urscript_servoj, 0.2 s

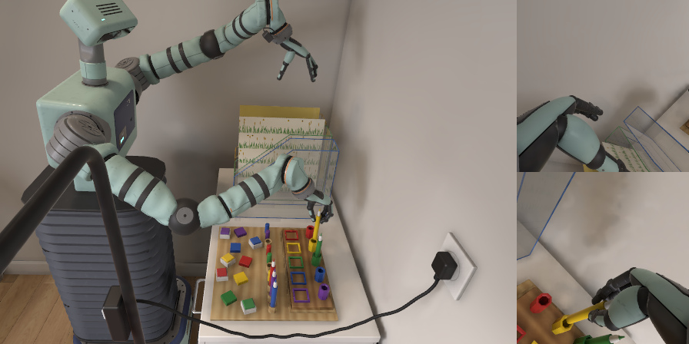R joints 58 28 -24 70 51 -87 53, 672 -197 149, 4 -1 -100, 100 0 4, 7, tips 13 30 105, 20 48 105, 5 50 105. L joints 113 31 -55 59 106 -117 87, 601 36 490, 0 0 -100, -100 0 0, 81, tips 13 10 103, 18 -89 104, 3 -90 105. Torso joints 273. Camera 444 -965 799, 5 84 -54, 100 -3 5
servoj([1.0060, 0.4801, -0.4147, 1.2138, 0.8962, -1.5224, 0.9278]) # right
rq_move(233) # right
set_thumb([0.013, 0.030, 0.105]) # right
set_index([0.020, 0.048, 0.105]) # right
set_middle([0.005, 0.050, 0.105]) # right
servoj([1.9658, 0.5496, -0.9556, 1.0269, 1.8502, -2.0442, 1.5176]) # left
rq_move(0) # left
set_thumb([0.013, 0.010, 0.103]) # left
set_index([0.018, -0.089, 0.104]) # left
set_middle([0.003, -0.090, 0.105]) # left
set_torso([0.273])

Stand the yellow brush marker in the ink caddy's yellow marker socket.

servoj([0.9908, 0.4654, -0.4365, 1.1798, 0.8605, -1.4806, 0.9155]) # right
rq_move(255) # right
set_thumb([0.013, 0.037, 0.103]) # right
set_index([0.019, 0.045, 0.104]) # right
set_middle([0.005, 0.046, 0.104]) # right
